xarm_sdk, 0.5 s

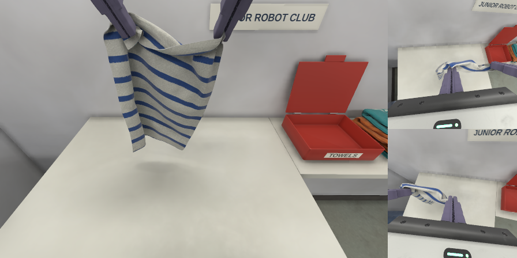R 483 -50 1192, 49 24 -84, 8 -97 -22, 3. L 482 114 1198, 45 -23 -86, -3 -97 25, 2. Base. Head 0 40. Camera 155 0 1248, 76 0 -64, 0 -100 0
right.set_servo_cartesian([483.2, -49.6, 1192.4, -165.0, -29.8, -2.7])
right.set_gripper_position(17)
left.set_servo_cartesian([482.2, 114.3, 1197.9, 163.9, -26.4, 5.7])
left.set_gripper_position(12)
base.move(0.0, 0.0, 0.0)
head.move(0.0, 40.2)

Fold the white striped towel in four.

right.set_servo_cartesian([476.9, -58.2, 1209.0, -164.9, -29.4, -4.0])
right.set_gripper_position(30)
left.set_servo_cartesian([476.5, 106.7, 1210.3, 164.9, -27.5, 3.7])
left.set_gripper_position(0)
head.move(-0.1, 40.1)
